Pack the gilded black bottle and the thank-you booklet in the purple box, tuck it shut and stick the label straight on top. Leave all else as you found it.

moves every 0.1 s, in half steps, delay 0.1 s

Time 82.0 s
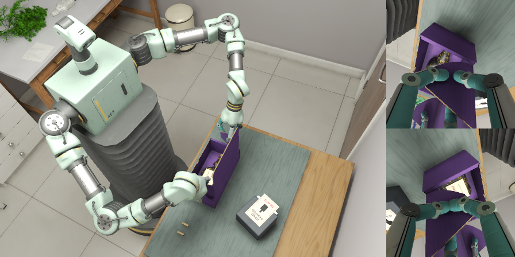C557 R476783367514592536488466593004t500491641i509499639m490506642e403752330 L506783422482594471585530544011t500513642i512497642m487493644e510713508

Ri516514509m489506506 L490498497t500511505i512488507m491494504
Ri512513506m494503503 Li513487508m490494505
Ri506511503m499501500 Li509489505m495497502
Ri502509501m502499499 Li504491503m500501500
Ri499505500 Lm502501499
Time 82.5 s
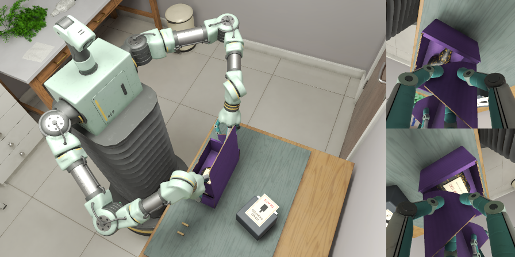C557 R476784368517592537490465593032t500479647i525514649m480511648e402754331 L504784421483593468584531544031t500521647i523488649m480488648e510714509

Ri497502499 Li499496500m502501499
Ri496499499 Li498499500
Ri495498499 Li497500499
Ri495497499 Lt500499500i496502499m501501500
Ri494496498 L497498500499502498500i495504498
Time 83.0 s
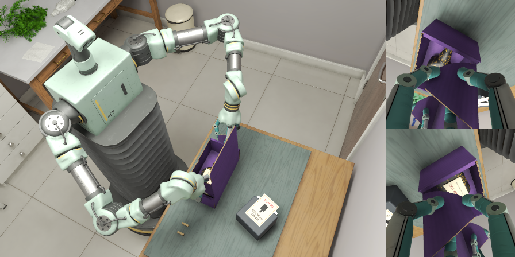C557 R476784369517592537490465593031t500479647i522515648m482511647e402754331 L504784421483593468584531544030t500521647i522485649m482489647e510714509

R498500501499502498500i494496498 L494500499498506497500t500498500i495505498m501501500
R497500502i495496498 L492500499497514492500t500497499i494505497m504502499
R495500504i495496498 L488502501494520489500t500493497i490507495m509505496
R492500503500504497500 L487502500494526485500t500490495i486508493m513507493
R494500505 L486502501494530485500t500490495i486507493m513507493e502494499
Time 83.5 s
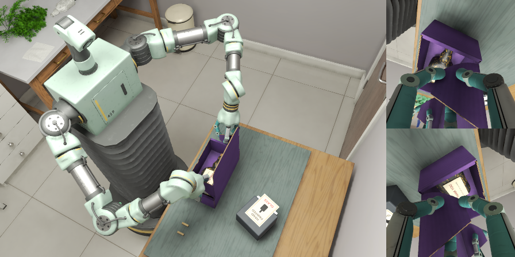C557 R476784369518592536490465593027t500479647i519512647m482511647e401755331 L503784421484593468588528538019t500517646i515492646m485491646e510714509

R494502505500504497500i497498499 L484502499494532485500t500494497i490504495m509505495
R494500505 L486502501494532485500t500496499i491501496m509505495
R495500504499504498500 L487502500493526488500t500508505i506493505m495496504
R494498502i498499499 L488500501496520491500t500509505i508491505m494494504
Lt500510505i509490506m494494504
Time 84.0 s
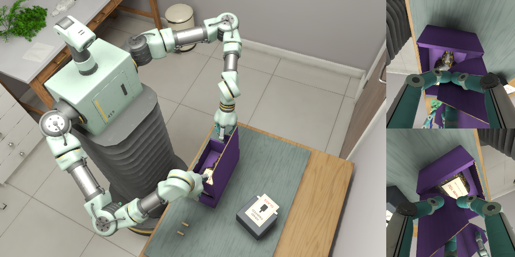C557 R475784370520591536492465593026t500479647i517509646m482511647e400757331 L501785421487593466597519516005t500510643i509498642m489496644e510714510

Lt500507503i507492504m497497502
Ri499501500 Lm500499500
Ri500501500 Lt500499501i498501500m503502500
Lt500493499i493506498m506504499
R498498501i501501501 Lt500492499i492506498
